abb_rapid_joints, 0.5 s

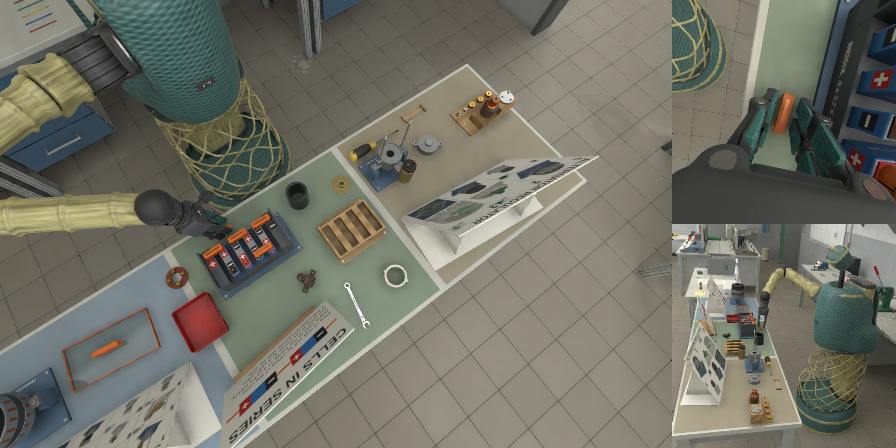R joints 125 67 49 133 95 56 -22, 565 -236 33, 15 30 -94, 98 -15 12, 27. Torso joints 493. Base. Camera 1000 -151 960, -23 20 -95, 64 77 1
MoveAbsJ [125.2,67.2,48.7,133.1,94.7,55.7,-22.4], vmax, fine, tool0;
g_MoveTo 27.4;
Set_torso [492.8];
Set_base [0.0,0.0,0.0];

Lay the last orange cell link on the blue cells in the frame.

MoveAbsJ [124.8,67.1,48.4,132.9,94.3,55.3,-22.6], vmax, fine, tool0;
g_MoveTo 0.4;
Set_base [-0.1,0.0,0.0];
